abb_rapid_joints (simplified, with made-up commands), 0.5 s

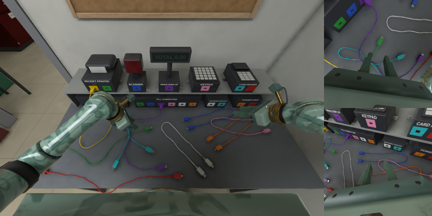R joints -10 75 -3 124 77 -47 15, 427 -332 196, 58 36 -73, 53 -85 1, 35. L joints 27 34 -39 114 79 -103 20, 415 135 111, 19 -33 -93, -87 -50 0, 33. Torso joints 400. Base. Head 0 53. Camera 119 0 629, 60 0 -80, 0 -100 0
T_ROB_R: MoveAbsJ [-10.3,74.6,-3.4,123.8,77.4,-47.0,14.7], v10, fine, tool0;
T_ROB_R: g_MoveTo 34.7;
T_ROB_L: MoveAbsJ [27.0,33.7,-39.4,114.4,78.6,-102.8,20.5], v10, fine, tool0;
T_ROB_L: g_MoveTo 32.9;
Set_torso [400.2];
Set_base [0.0,0.0,0.0];
Set_head [0.0,53.1];

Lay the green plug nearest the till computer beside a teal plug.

T_ROB_R: MoveAbsJ [-10.4,74.7,-3.3,123.9,77.4,-46.9,14.7], v10, fine, tool0;
T_ROB_L: MoveAbsJ [33.0,22.6,-45.4,95.5,76.2,-98.7,0.2], v200, fine, tool0;
Set_base [0.1,0.0,0.0];
